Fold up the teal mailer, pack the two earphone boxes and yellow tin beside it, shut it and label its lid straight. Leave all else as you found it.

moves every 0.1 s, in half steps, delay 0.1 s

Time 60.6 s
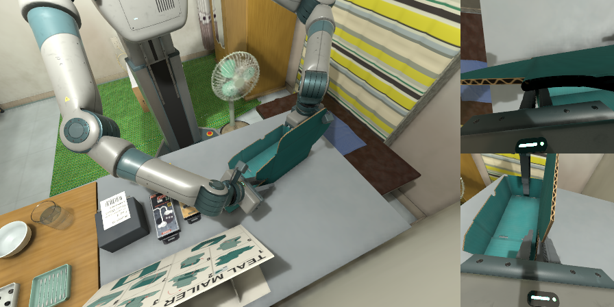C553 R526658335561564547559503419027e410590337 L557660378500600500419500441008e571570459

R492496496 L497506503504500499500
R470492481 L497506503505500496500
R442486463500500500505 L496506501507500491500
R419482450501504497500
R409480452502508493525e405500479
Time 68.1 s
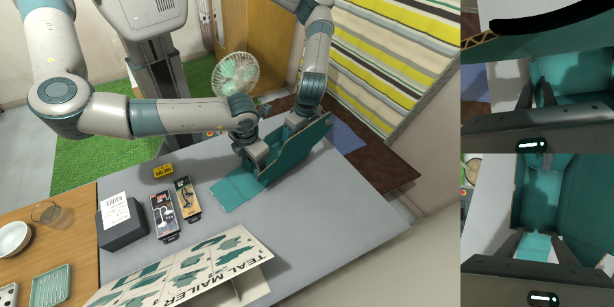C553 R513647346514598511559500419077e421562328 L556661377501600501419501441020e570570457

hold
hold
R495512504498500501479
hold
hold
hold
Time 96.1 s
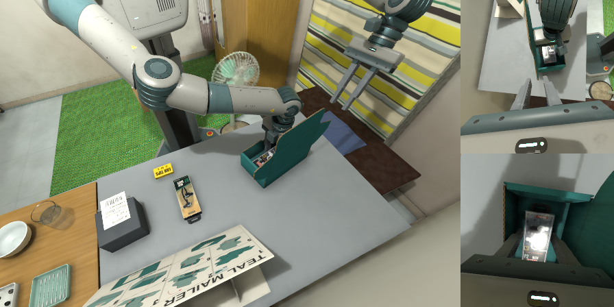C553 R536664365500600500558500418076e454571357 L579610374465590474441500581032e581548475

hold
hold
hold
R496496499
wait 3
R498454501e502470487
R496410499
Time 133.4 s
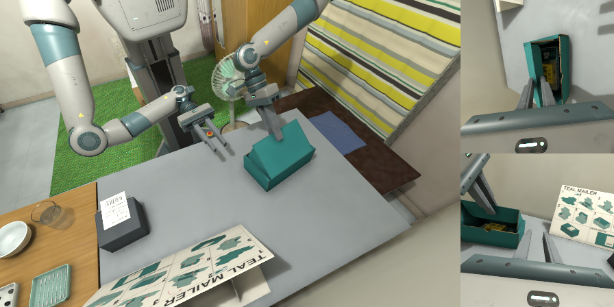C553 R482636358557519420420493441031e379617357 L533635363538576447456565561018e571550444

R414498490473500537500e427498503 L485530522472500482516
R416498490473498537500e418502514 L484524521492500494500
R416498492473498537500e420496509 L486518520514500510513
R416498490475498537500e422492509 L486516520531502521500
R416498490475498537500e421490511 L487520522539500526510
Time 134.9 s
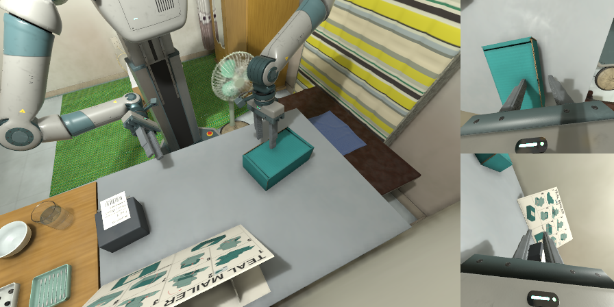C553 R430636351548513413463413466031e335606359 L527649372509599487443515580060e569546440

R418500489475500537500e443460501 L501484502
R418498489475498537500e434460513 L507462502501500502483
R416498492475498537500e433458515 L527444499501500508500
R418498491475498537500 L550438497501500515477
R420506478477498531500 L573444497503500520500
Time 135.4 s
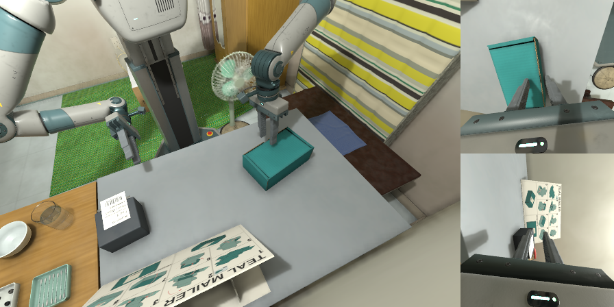C553 R413636348546510412489402484031e321597360 L529643372506599489442513581028e570542441

R424518459483498525500 L587448493502502525478
R428530434490500514500 L595452492501502527500
R429540415e472442480 L590452491501502525500
R430544406e479446478 L564464494500500517500
R433544407
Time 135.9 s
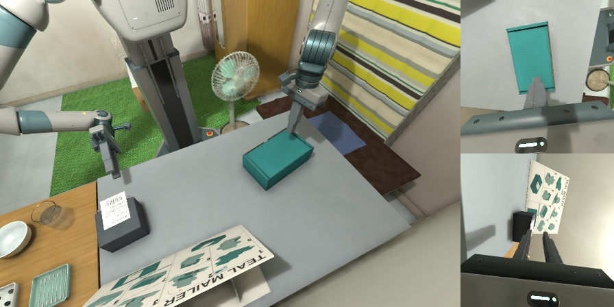C553 R395643333546507411503400494031e311583357 L549631370487599490442501581000e577537455

R451530435
R473516467 L501498502500500500500
hold
hold
hold
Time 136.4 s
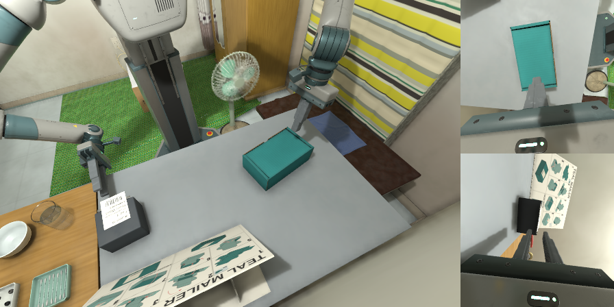C553 R389647324546507411503400494031e309579356 L549631370486598490442500581000e577537456

hold
hold
L499500504
R501498504
L501500504
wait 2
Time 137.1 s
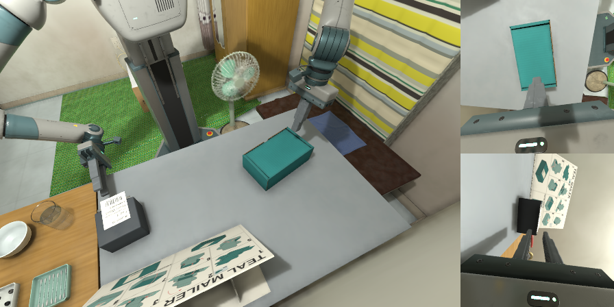C553 R389647325545507411503400493031e309579356 L550631370486599490442500581000e577537456

hold
R517498490
R537500478
R552500469
R552500467
R539500473
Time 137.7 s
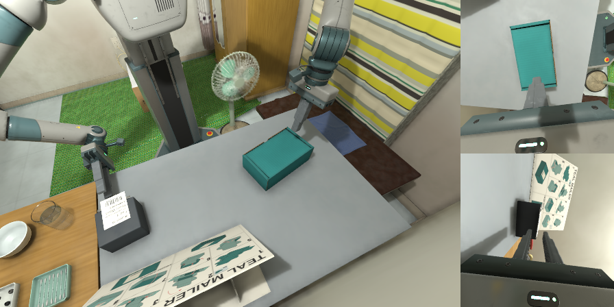C553 R396647321545507411503400494031e312582354 L550631370486599490442500581000e577537456

R526500484
hold
hold
R501498502
R501498502500500500470
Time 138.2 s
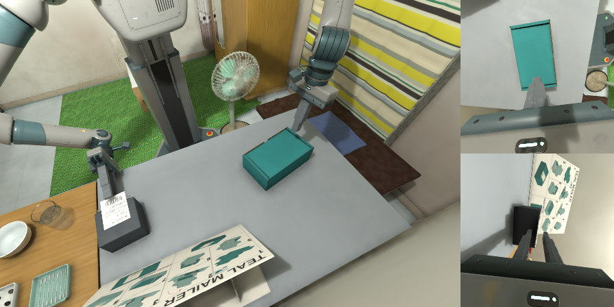C553 R400648318545507411503400493031e314583354 L550631370486599490442500581000e577537456

hold
hold
hold
R499500503
R495492510
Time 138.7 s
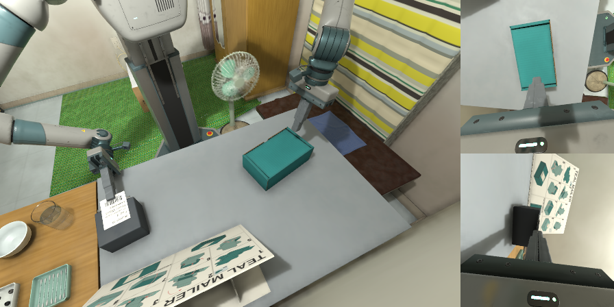C553 R400647318545507411503400494000e314583354 L550631370486598490442500581000e577537456

R492482518
R489468529
R489454536 L499498504
R493442539e484474497
R495438540
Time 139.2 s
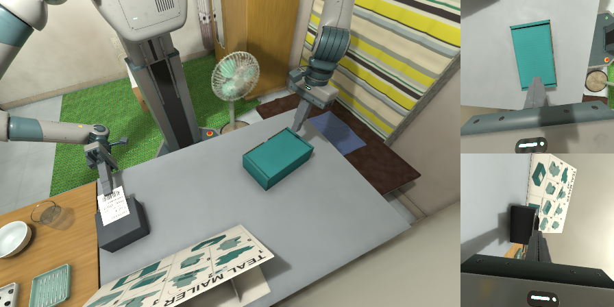C553 R399642322545507411503400493000e311579354 L550631370486599490442500581000e577537456

R497454529
hold
hold
hold
hold
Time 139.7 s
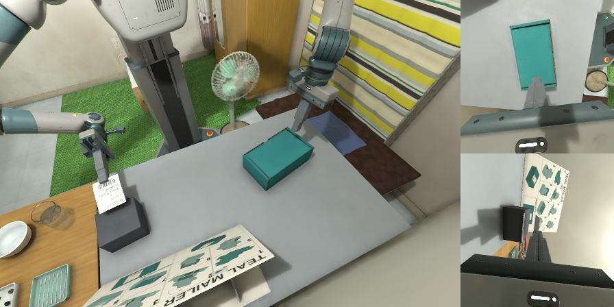C553 R398635327545507411503400493000e309577354 L550631370486599490442500581000e577537456

R545496512500498500500
R590496521500496500500
R626496527500494500500
R635498528500494500500e585582489
R636496530500494500500e593580488
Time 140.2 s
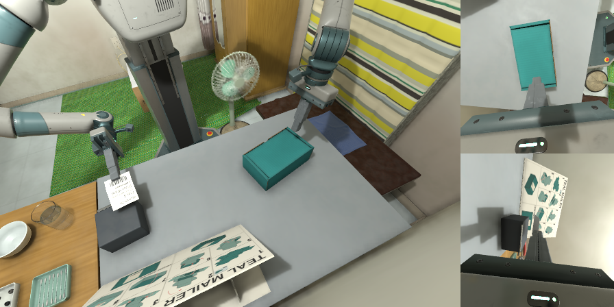C553 R413635330547507412503400493000e319588353 L550631370486599490442500581000e577537456

R636496530500494500500e600578490
R634496531500494500500e602574493
R634496531500494500500e607568496
R634498531500494500500e610562499
R636496530500494500500e613556502
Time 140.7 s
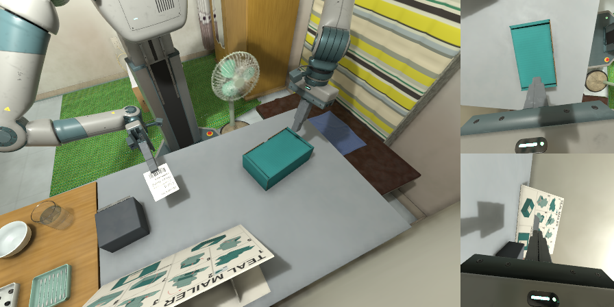C553 R442635336551507414503400494000e341604353 L550631370486599490442500581000e577537456

R636496530500494500500e615552506
R633496529500492500500e617546507
R633498529e616540510
R633496529500492500500e619534511
R634496531e620528515
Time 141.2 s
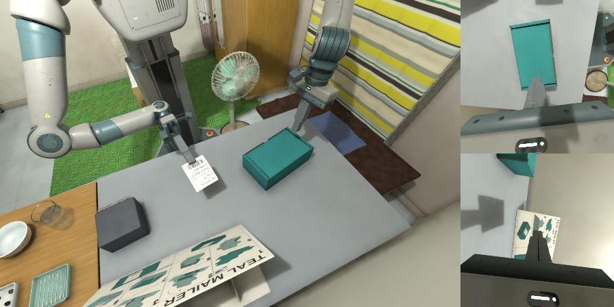C553 R468634342554507416504400494000e361613354 L550631370486598490442500581000e577537456

R634496531500494500500e619522517
R632496531502494499500e618516522
R628498533502494499500e613512526
R617502537500494500500e606512530
R605508545e599512539
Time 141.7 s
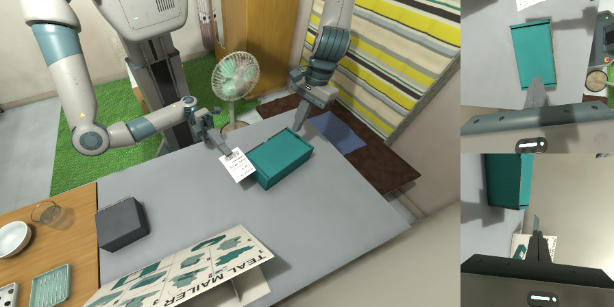C553 R500634349557507418503400494000e392619361 L550631370486598490442500581000e577537456

R593514552e591514546
R585514555e588512551
R583516555e585510555
R578514553e580504552
R554510538
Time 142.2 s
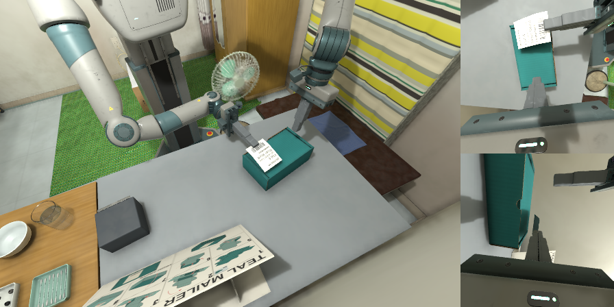C553 R518637359558506419504400495000e407621370 L550631371486598490442500581000e577537456

R526504520
hold
hold
hold
hold
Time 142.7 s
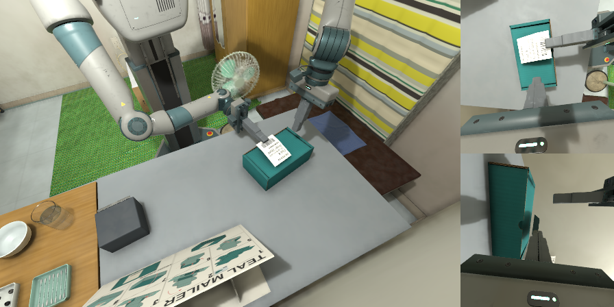C553 R525638364558507419504400495000e414621375 L550631370486598490442500581000e577537456

R498498501
R496498499
R495498498
hold
hold
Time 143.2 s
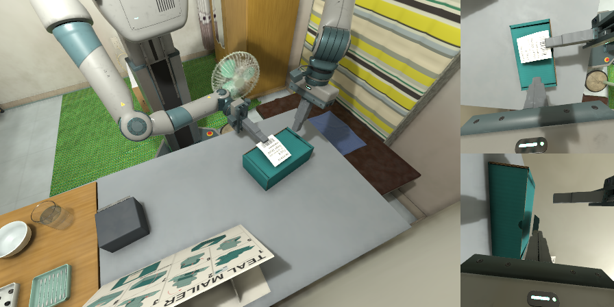C553 R525638364558507419504400495000e414621375 L550631371486598490442500581000e577537456

hold
R500508500 L477508470501500497500
R503520501 L456520441502500495500e465510421
R505530502502502499500 L436530417504500492500e448518389
R504532501 L434534411506498492500e438520386
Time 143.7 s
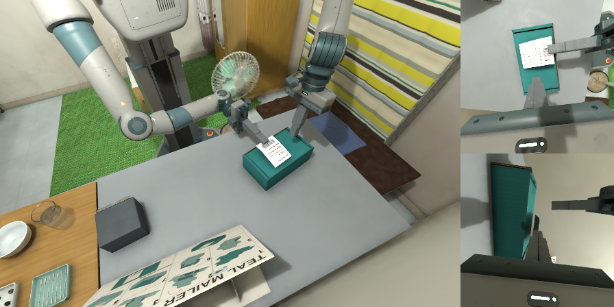C553 R526641364558507419504400495000e414621376 L545634363488599491442500581000e573539446

R503522501 L437534418504498492500e436528393
L447536430504498494500e440528409
L465542455e455532440
L481546477
L494540494
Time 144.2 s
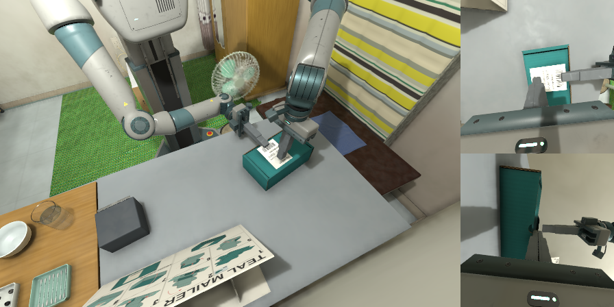C553 R526644364558507419504400494000e415623378 L536642349491599495441499581000e564543430

L496532501497500499500
hold
L498508501
R498492501500500500500
R498486501500500500512
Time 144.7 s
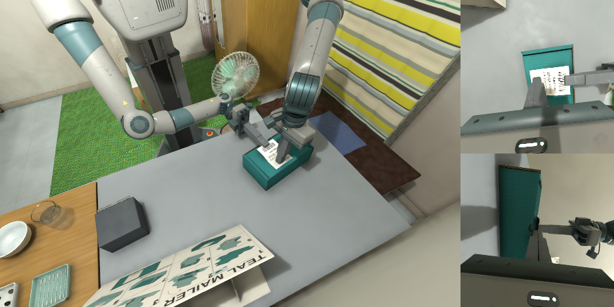C553 R526644364558507419504400494000e415622378 L535646349492599494441500581000e562546429

hold
R496492501
hold
R495496504
R483494519
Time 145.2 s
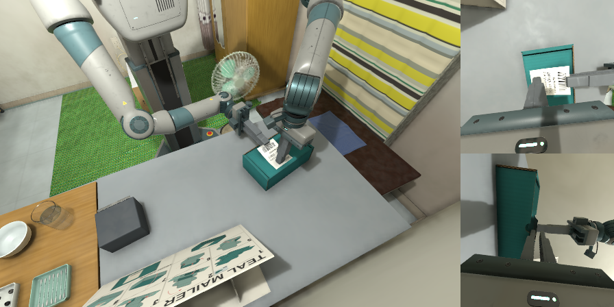C553 R526642364558507419504400494013e415622377 L535646349492599494441500581000e562546429

R467488537500500500506 L496506501
R441476544 L496496501
R421462535500500500522e448510485 L494486506
R401458501e428502460 L480484526
R391460469497500499521e411492440 L466488546
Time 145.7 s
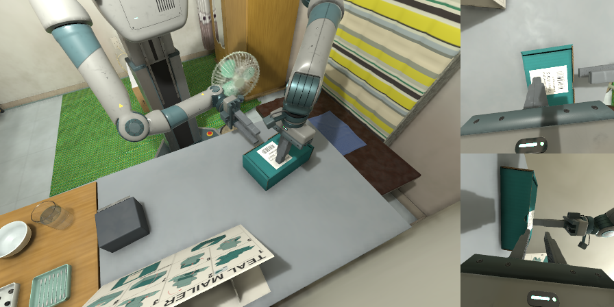C553 R516638370558508419504400493039e409624377 L535646349492599494441500581000e562546429

R385464445e399486432 L466506546
R392466441e401480436 L477518530
R423476457 L491520512
R460488476 L497510503
L499494503
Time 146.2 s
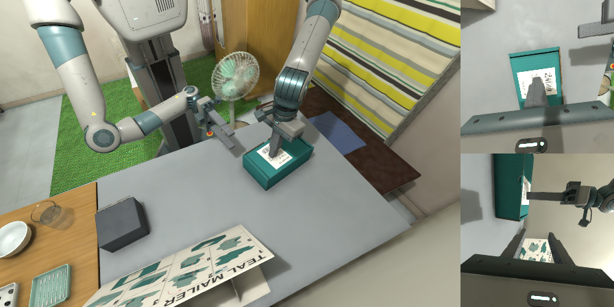C553 R495632360558507419504400494060e388621364 L530647356492599493441501580000e565546433

R498498501500502500500 L496484508
R500498500 L482484526
L467490546e512488515
L467508544
L478518529
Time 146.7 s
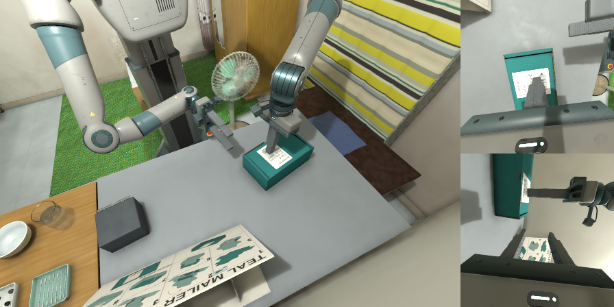C553 R495632360558507419504400494060e388621364 L527645360492599493441500581000e566544435

L489520512
L498506505
L500482506
L508460510500500500514
L529440522500500500500
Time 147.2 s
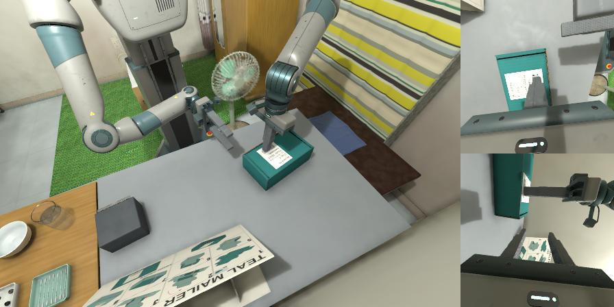C553 R495632360558507419504400494060e388621364 L526645363492599494441500581010e568543437

L551436537500500500520
L572440553e542458570
Re501500497 L585444559501500502515e541460579
L588448562
L590446561502500499515
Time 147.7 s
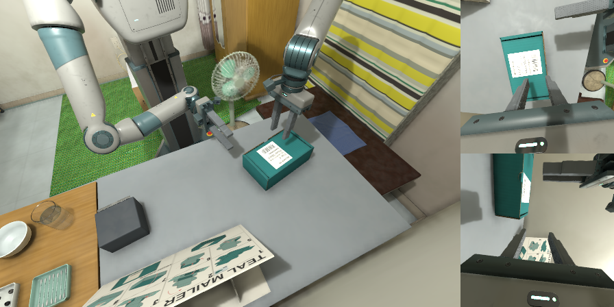C553 R495631360558507419504400494060e388621364 L541632373492599493441501581045e576535452

L587448565
L583450560
L558464543
L529480522
hold
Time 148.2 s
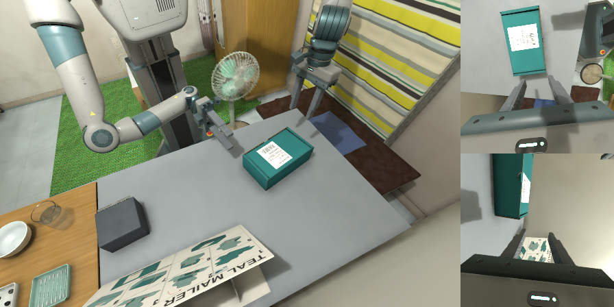C553 R495632360558507419504400494060e388621364 L556624384492599493441500581060e581530467

L497496499500500500500
L496498499
hold
hold
hold
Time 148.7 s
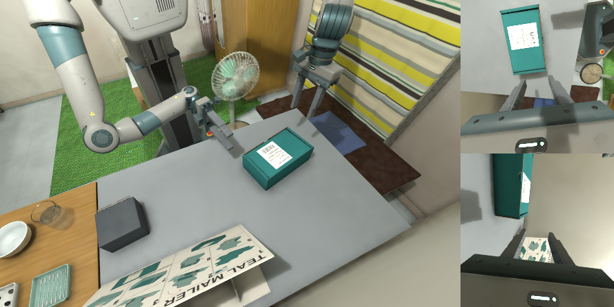C553 R495632360558507419504400494060e388621364 L556624384492599493441500581060e581530467

hold
hold
hold
hold
hold
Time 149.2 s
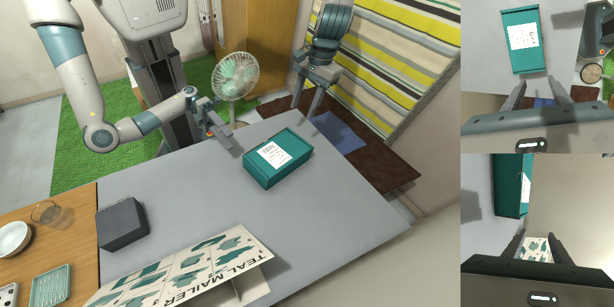C553 R495632360558507419504400494060e388621364 L556624384492599494441500581060e581530467

hold
hold
hold
hold
hold
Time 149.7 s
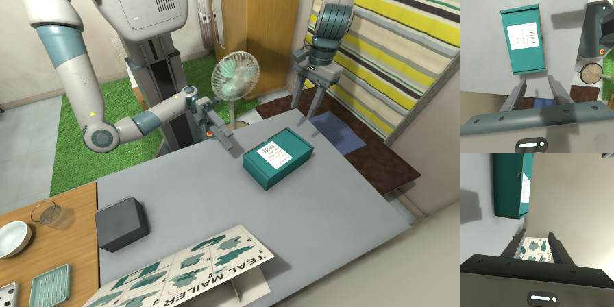C553 R495632360558507419504400494060e388621364 L556624384492599494441500581060e581530467

done
